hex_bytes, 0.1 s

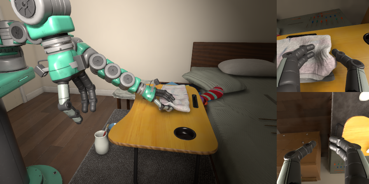R -136 205 372, 21 98 -4, 18 0 98, 34, tips 0 -26 145, 12 25 146, -12 25 147. L 153 376 754, 89 46 -6, -17 20 -96, 45, tips 0 32 145, 12 -30 146, -12 -31 147. Camera 661, 0 38 92, 100 1 0

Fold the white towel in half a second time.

800800800800800800B9B8008008008008008008008008008008008008008008009D0800800800800800800800800800
